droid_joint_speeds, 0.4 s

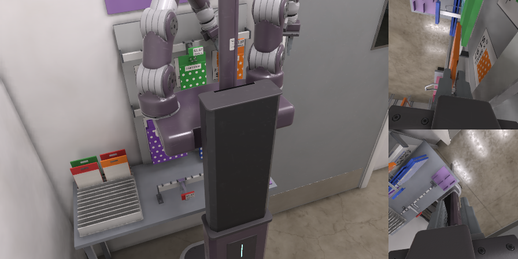R joints 45 -1 9 131 0 41 -15, 244 -376 622, 0 -1 -100, -50 -87 0, 26. L joints -38 24 14 92 27 39 109, 393 -158 612, 2 -38 -93, 100 0 2, 10. Torso joints 990. Base. Camera -819 320 1184, 76 -21 -61, -31 -95 -6

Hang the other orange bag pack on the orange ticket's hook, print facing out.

[0.00, 0.00, 0.00, 0.00, 0.00, 0.00, 0.00, 0.73, 0.04, -0.15, -0.04, 0.08, -0.05, 0.11, 0.03, 0.89, 0.000, 0.000, 0.000, 0.000]
